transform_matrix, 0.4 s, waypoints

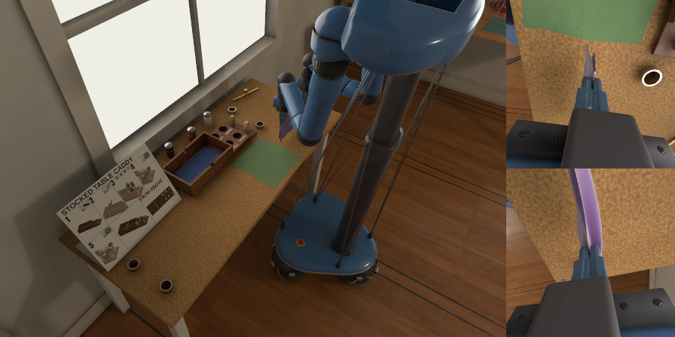R 347 -245 906, 1 0 -100, 100 -6 1, 2. L 360 -40 906, 0 -1 -100, 100 -6 0, 2. Base. Camera -269 1187 2050, 37 -57 -74, -83 -55 1
right matrix: 0.060 0.998 0.008 0.347 0.998 -0.060 -0.005 -0.245 -0.004 0.008 -1.000 0.906; gripper: 0.002
left matrix: 0.056 0.998 0.001 0.360 0.998 -0.056 -0.007 -0.040 -0.007 0.002 -1.000 0.906; gripper: 0.002
base: 0.000 0.000 0.000

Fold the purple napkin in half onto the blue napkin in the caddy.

right matrix: 0.039 0.999 0.027 0.370 0.999 -0.039 -0.003 -0.187 -0.002 0.027 -1.000 0.929; gripper: 0.000
left matrix: 0.032 0.999 0.022 0.378 0.999 -0.032 -0.007 0.018 -0.006 0.022 -1.000 0.929; gripper: 0.000
